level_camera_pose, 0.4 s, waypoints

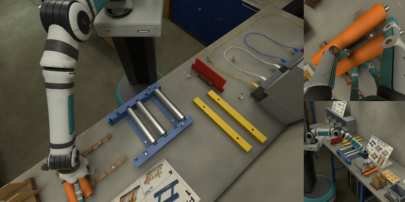R -377 694 -18, -27 94 -21, 74 34 58, 37, tips 0 -25 146, 102 -33 138, 15 23 146, -14 22 146, -102 -33 138. Camera 721, -6 90 44, 100 7 0
R406673245473594479574534558037t500500500i500500500m500500500r500500500l500500500

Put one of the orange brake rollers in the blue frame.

R406671245473594479574534557022t500520490i491503505m492485493r508485492l509503505
